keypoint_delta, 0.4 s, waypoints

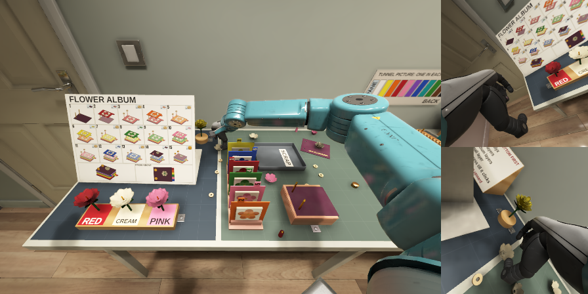R -7 426 530, -1 100 3, -40 -3 91, 32, tips 15 14 109, 16 79 110, 6 44 74. L -466 257 108, 0 100 0, 26 0 -97, 38, tips 15 -11 114, 15 -83 115, 6 -43 74. Base. Head -28 40. Camera 459, 0 64 77, 100 0 0

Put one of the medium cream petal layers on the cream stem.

R500523501498500504501500495t500503498i500498499m499500500 L500500500499500505502500496t500500500i500500500m500500499 B500500500
